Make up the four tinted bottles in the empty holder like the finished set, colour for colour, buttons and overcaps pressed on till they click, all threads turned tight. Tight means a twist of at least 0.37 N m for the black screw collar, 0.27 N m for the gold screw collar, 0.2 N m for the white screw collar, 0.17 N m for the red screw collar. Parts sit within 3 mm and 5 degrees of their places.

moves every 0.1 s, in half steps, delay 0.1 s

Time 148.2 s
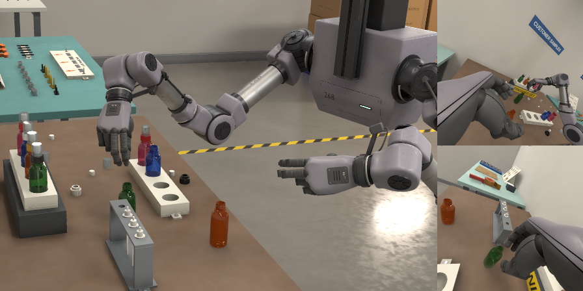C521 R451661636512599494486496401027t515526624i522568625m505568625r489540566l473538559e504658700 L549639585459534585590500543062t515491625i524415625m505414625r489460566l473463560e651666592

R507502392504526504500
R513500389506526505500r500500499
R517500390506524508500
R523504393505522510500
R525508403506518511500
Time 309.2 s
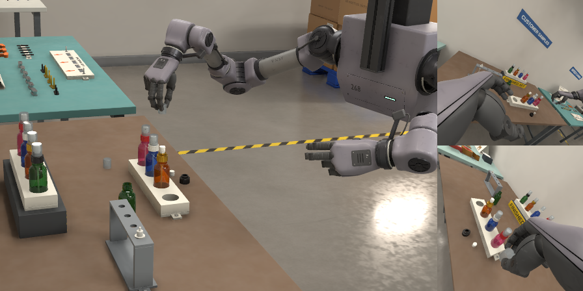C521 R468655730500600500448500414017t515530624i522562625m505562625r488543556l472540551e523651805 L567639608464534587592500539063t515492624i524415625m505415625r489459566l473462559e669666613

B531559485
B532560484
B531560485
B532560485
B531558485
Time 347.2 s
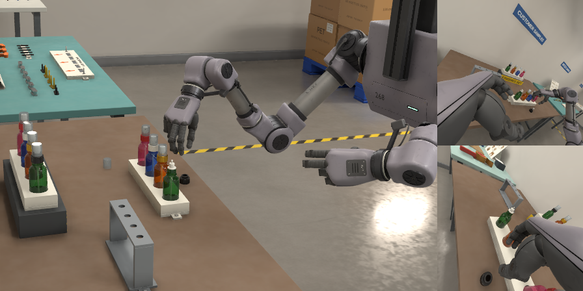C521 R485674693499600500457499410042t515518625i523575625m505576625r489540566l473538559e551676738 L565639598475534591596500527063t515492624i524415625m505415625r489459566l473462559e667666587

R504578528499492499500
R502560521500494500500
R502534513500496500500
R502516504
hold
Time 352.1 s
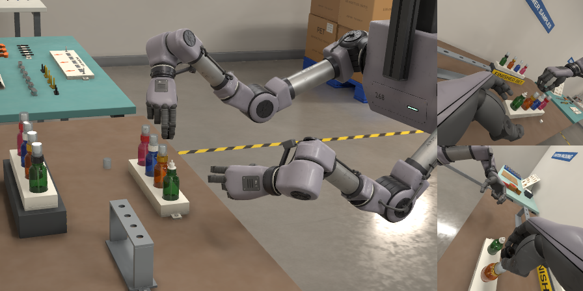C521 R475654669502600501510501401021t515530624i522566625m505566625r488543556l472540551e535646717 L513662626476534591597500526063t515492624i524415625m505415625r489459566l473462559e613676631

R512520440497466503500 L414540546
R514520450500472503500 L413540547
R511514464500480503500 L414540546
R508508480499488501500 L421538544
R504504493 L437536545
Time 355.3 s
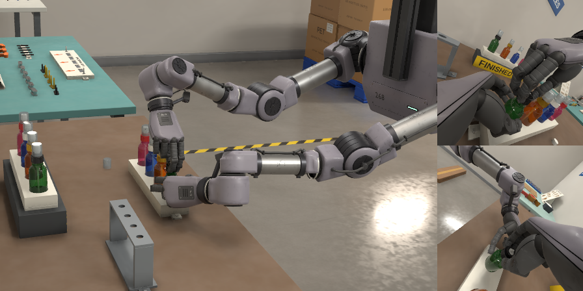C521 R479670655500600500537500407021t515530624i522566625m505566625r488543556l472540551e538641707 L479682653475534591596500527042t515482624i523425625m505425625r489460566l473462559e591652641

Rt503520494m500488495 Lt500501500i500505500m500505500
Li500505500m500505500
Lt500490499i500504499m500505498
Lt502468491i499514496m500514494r500500498l500500498
L503500500t505452479i498524491m500523489r500500497
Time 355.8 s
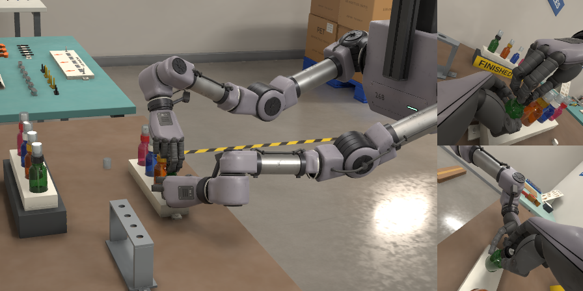C521 R479670655500600500537500407021t515530624i522566625m505566625r488543556l472540551e538641707 L479682653475534591596500527036t515480624i523430625m505430625r489460566l473462559e591652641

Lt507449474i498527489m500526487r500500497l500500497
Lt507449474i498529489m500528487r500500497
Lr500500497l500500498
Lr500500497l500500498
L500500500r500500497l500500498
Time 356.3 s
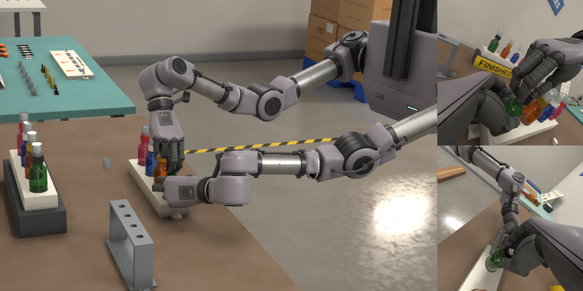C521 R479670655500600500537500407021t515530624i522566625m505566625r488543556l472540551e538641707 L479682653475534591596500527032t514477624i522431625m505430625r489460561l473462556e591653641

R500500500501506499500t503525490i499488496m500486494
R500500500501540499500t506541480i498479493m500478490r500500501l500500501 Lr500499497l500499498
R501500499500576500500t508549470i498474489m500473486
R504500498499594501500l500500499
R503500497500602500500t508549469i498473489m500473485l500500499 Lt508450473r500499499l500499498
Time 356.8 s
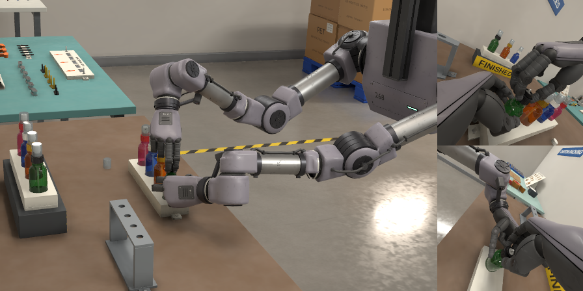C521 R479670655500600500499500400019t515531624i522566625m505566625r488543556l472540552e542651708 L479682653475534591596500527031t514477624i522431625m505430625r488459557l473461553e591653641

R501500496500606500500t509549470r500500499
R501500496501610501500
R501500496501610501500
R498500496501610501500
R498500496503610500500
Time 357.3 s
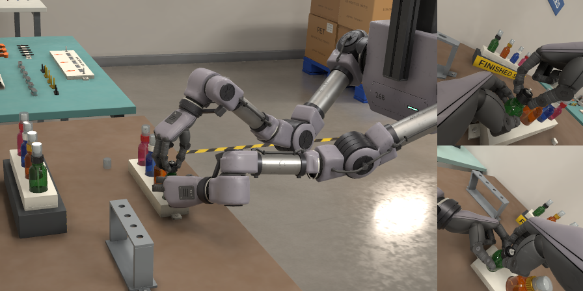C521 R480670654501600499415500447019t513531624i522565625m505566625r488543556l472540551e560663698 L479682653475534591596500527031t514477624i523430625m505430625r488458556l472461551e591653641

R498500496503610500500
R498500496503608500500
R498500496503608500500t510546474i498477490m500475487
R497500497503602500500t504523492i499489497m500488495
R497500497501594501500t500499500i500500501m500499500
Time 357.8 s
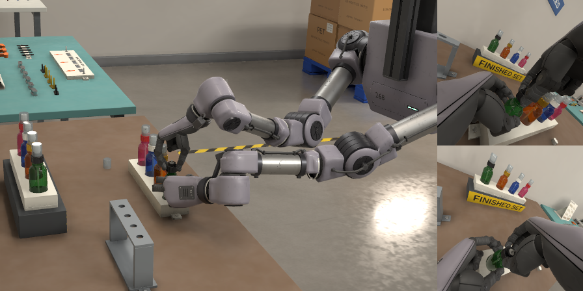C521 R479671654501600500411501545019t513531624i522565625m505566625r488543556l472540551e564654687 L479682653475534591596500527031t514477624i523430625m505430625r488458556l472461551e591653641

R497500500501578501500i500501500m500501500
R499500501500542500500
R500500500500514500500t501501499i500501499m500500499
Rt501500500i500502500m500501500
Rt501495500i501506500m500505500r500499502l500499501
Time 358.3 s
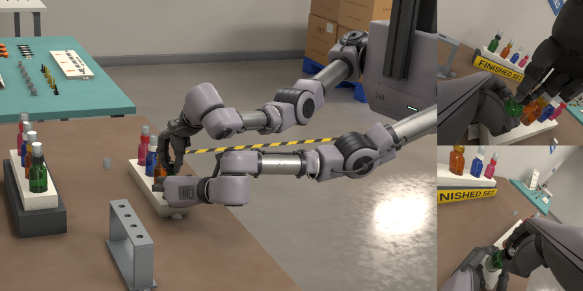C521 R479671654500600500440500580024t512528624i522567625m505568625r488543556l472540551e556637684 L479682653475534591596500527031t514477624i523430625m505430625r488458556l472461551e591653641

Rt502490500i501509500m500509500r500499505l500499504
R500500500499488499500t502492500i501506500m500506500r500499505l501498505
R500502500499456499500t501497500i500502500m500502500r500499506l501498506
R501502501500426500500t501501500i500499500m500498500r500499505l500499504
R503502503500408500500i500498500m500497500r500499504l500500503
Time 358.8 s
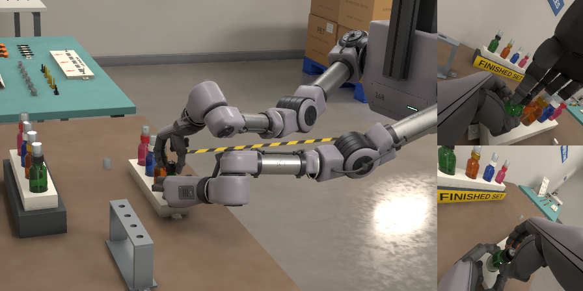C521 R479671653501600500424501565040t515520624i523575625m505575625r489541562l473537557e558642685 L479682653475534591596500527031t514477624i523430625m505430625r488458556l472461551e591653641

R503500503500398500500i500498500
R502500504500394500500r500500501l500500501
R500498503499392501500r500500501
R500498503499392501500
R499500501500392500500
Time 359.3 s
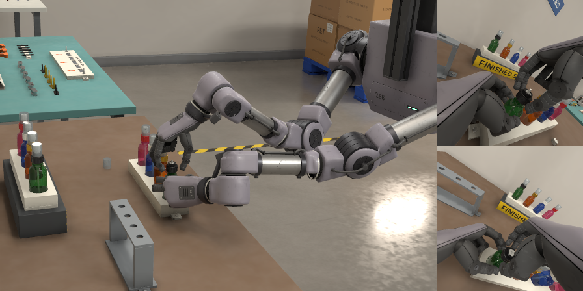C521 R479671654500600500407500463037t515521624i523573625m505573625r489540566l473538559e564662694 L479682653475534591596500527031t514477624i523430625m505430625r488458556l472461551e591653641

R499500501500392500500 Lt509450473r500499500l500499500
R499498501500392500500
R499498501499392499500
R497498500499390499500i500501500
R497498503499396499500t500504500i500497500m500496500
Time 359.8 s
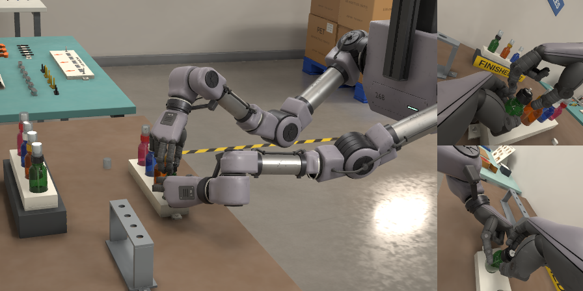C521 R479671654499600501474500404037t515521624i523573625m505573625r489540566l473538559e551660705 L479682653475534591596500527031t516477624i523430625m505430625r488457556l472460551e591653641

R499498501500400497500m500495500
R501498501500424497500t500504500m500495500
R501496501499462499500t500504500i500497500m500495500
R501500501t500499500i500497500m500495500
Ri500497500m500495500
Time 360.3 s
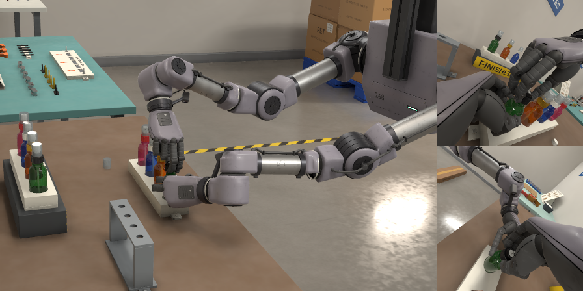C521 R479670654500600500537500407027t515526624i522569625m505566625r489540566l473538559e538641707 L479681653475534591596500527031t516477624i523430625m505431625r488457556l472460551e591653641

R500500500501524499500i500497501m500499500
R499500499501562499500i500497501m500501500
R500504500500592500500i500496500
R503504500500604500500i499494500
R501502501500608500500t500506499i500496499m500497499
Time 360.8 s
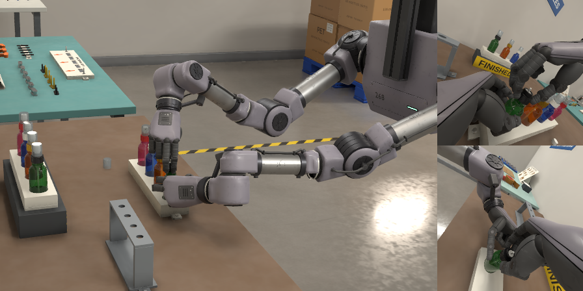C521 R479671654500600500488500401026t515523624i522564626m505565625r489540566l473538559e544653707 L479681653475534591596500527031t516477624i523430625m505431625r488457556l472460551e591653641

R500500500500608500500t502528491i499487495m500487494r500500498l500500499
R500500500501606501500t505545479i498478490m500478489r500500497l500500497
R500500500501610501500t507550472i498473487m500475486r500500497
R500500500503610500500r500500497l500500498
R499500499503608500500t509548472i498472487m500473486r500500497l500500498 Lt506450473m500527488
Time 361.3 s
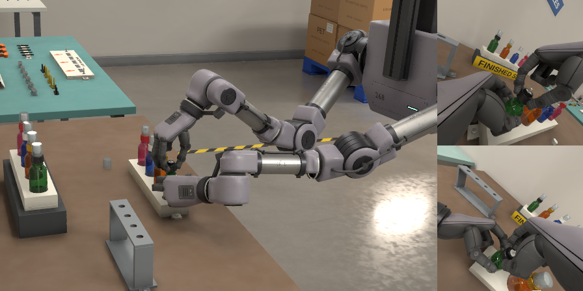C521 R479671654501600499409500459019t513529623i522562625m505564625r489540563l473538556e561663697 L479681653475534591596500526031t516477624i523430625m505431625r488457556l472460551e591653641

R499500499503606500500t510548472r500500497l500500498
R500500500503608500500m500473485r500500497l500500498
R500500500501604501500t506532487i499482493m500482492r500500499
R500498500501600501500t500506499i500497499m500497499r500500501l500500501
R500498500500588500500t499500500i500501500m500501500r500500502
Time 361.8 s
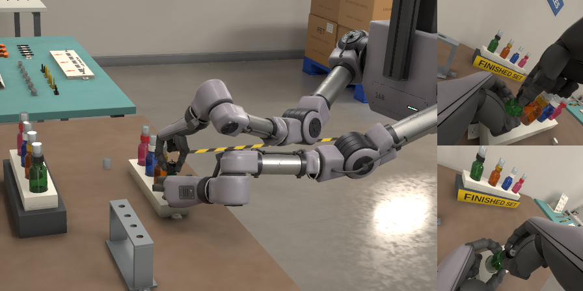C521 R479671654500600500416500555020t514528624i522562625m505564625r489540559l473538554e562651687 L479682653475534591596500527031t515477624i522431625m505431625r488457556l472460551e591653641

R500498503500556500500t499500500
Rt500500499m500500499
Rt500500499i500500499m500500499
R501500499500500500500t500497499i500503499m500504499
Rt501494500i501508500m500508500r500500502l500500502
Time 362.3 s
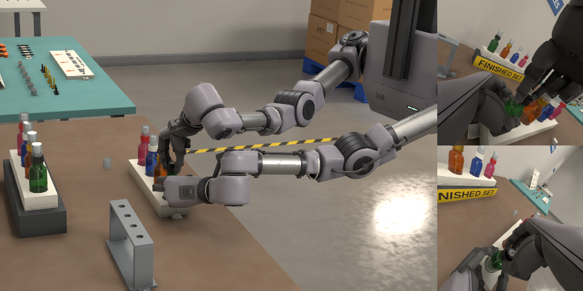C521 R479671654500600500440500580025t512525623i522565625m505566625r489540561l473538555e556638684 L479682653475534591596500527031t515477624i522431625m505431625r488457556l472460551e591653641

R500500500t502494501i501510500m500507501r500500504l500500503
Rt502498501i501506500m500503501l500500503
Ri500501500r500500503l500500502
Rm500499500
Rl500500501
R500500500500496500500
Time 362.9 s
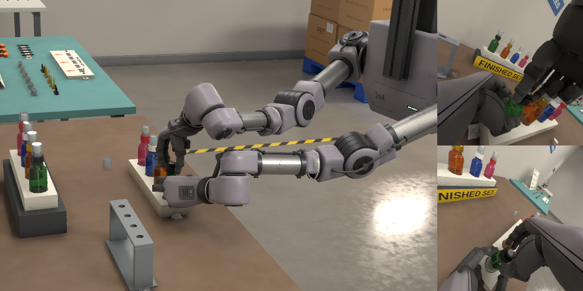C521 R479671654500600500440500580037t515521624i523573625m505573626r489540566l473538559e557638684 L479682653475534591596500527031t515477624i522431625m505431625r488457556l472460551e591653641

R499500499499466499500
R499500499499430499500
R501502501500410500500
R501502501501398501500
R501500501501394501500
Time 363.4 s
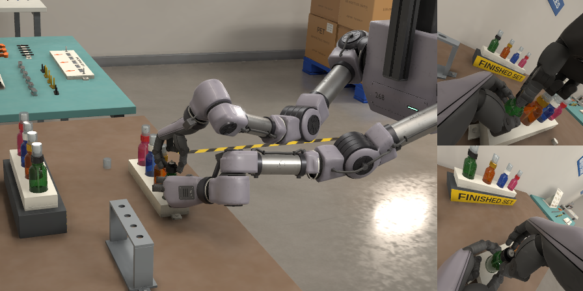C521 R478671654501600499411501546037t515521624i523573625m505573625r489540566l473538559e562651687 L479682653475534591596500527031t515477624i522431625m505431625r488457556l472460551e591653641

R500498500500394500500
R500500500500392500500
R499500501500390500500
R499498501500392500500
R500498500499390499500
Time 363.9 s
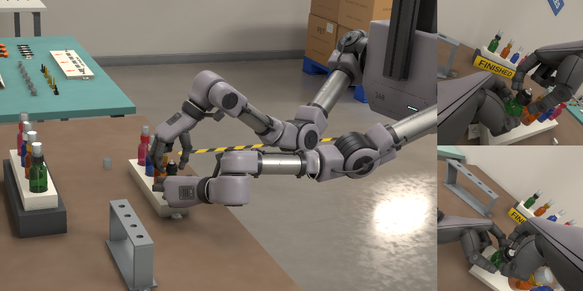C521 R479671654500600501414501449037t515521624i523573625m505573625r489540566l473538559e561663697 L479682653475534591596500527031t515477624i522431625m505431625r488457556l472460551e591653641

R500498500499390499500
R499498501499390499500
R499498501500394497500t500503500i500497500m500496500
R500498503500396497500t500505500i500496500m500495500
R501498501497418497500i500496500m500495500
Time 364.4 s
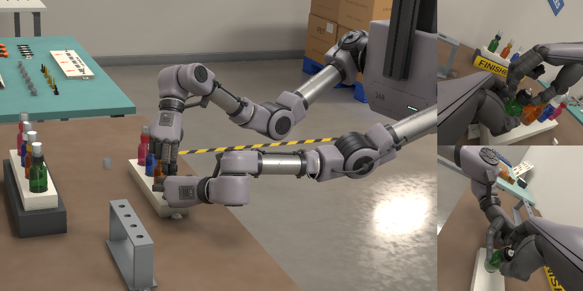C521 R479671654499600501500501400035t515522624i523572625m505572625r489540566l473538559e544653707 L479682653475534591596500527031t515477624i522431625m505431625r488457556l472460551e591653641

R501498501499456499500t500504500i500496500m500495500
Rt500504500i500496500m500495500
Rt500504500i500496500m500494500
R500500500500516500500t500499500i500496500m500497500
R499502499500554500500t501507498i500498499m500497498
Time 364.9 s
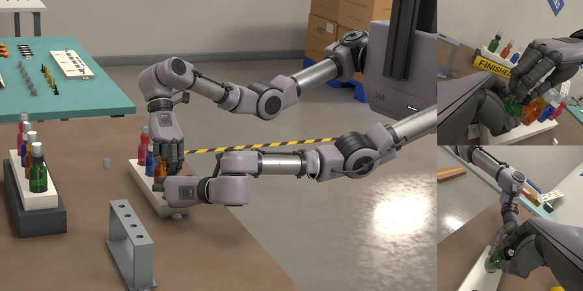C521 R479671654500600500537500407024t515526625i522566625m505564626r489540566l473538559e538640707 L479682653475534591596500527031t515477624i522431625m505431625r488457556l472460551e591653641

R500504500501586499500t503529490i499488496m500487494r500500498l500500498
R501502501501602499500t506546477i498479492m500479489r500500497
R500500500500608500500t508551470i498474489m500475486l500500497
R499500499499608501500r500500497
R500500500501608501500i498473488m500473485r500500497l500500498
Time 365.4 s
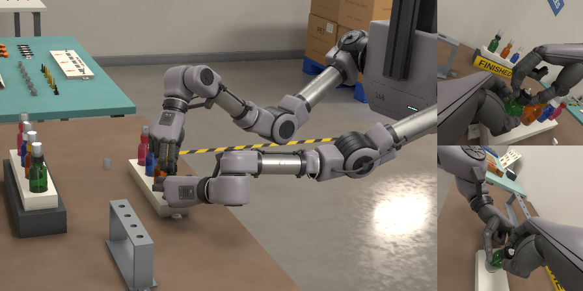C521 R479671654501600500462500407019t514530624i522565625m505563625r489540563l473538557e550659705 L479681653475534591596500527031t515477624i522431625m505430625r488457556l472460551e591653641

R500500500501608501500l500500498
R499500499501608501500r500500497l500500498
R499502499503610500500
R499500499503610500500t511549470r500501497l500501498
R500500500503608500500
